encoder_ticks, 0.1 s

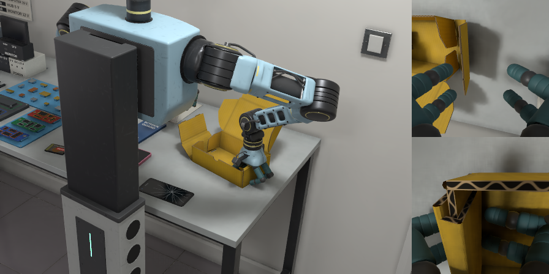R joints 65 50 -114 109 -125 61 172, 337 -213 -9, -1 -7 -100, 14 99 -7, 12, tips 19 -16 108, 19 12 104, -19 8 105, -19 -16 108. L joints 32 42 -49 114 -114 86 135, 395 106 136, -4 -34 -94, 13 93 -34, 60, tips 19 38 120, 19 -38 120, -19 -38 120, -19 38 120. Torso joints 791. Base. Camera -972 -872 986, 73 47 -50, 56 -83 5
2791,2618,751,3292,628,2746,4000,12,19,-16,108,19,12,104,-19,8,105,-19,-16,108,2415,2530,1493,3340,751,3026,3583,60,19,38,120,19,-38,120,-19,-38,120,-19,38,120,791,0,0,2048

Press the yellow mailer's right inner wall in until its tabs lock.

2792,2624,750,3291,632,2745,3994,14,19,-17,109,19,13,106,-19,9,106,-19,-16,109,2417,2528,1492,3339,751,3028,3584,59,19,38,120,19,-39,119,-19,-39,120,-19,38,120,790,0,0,2048
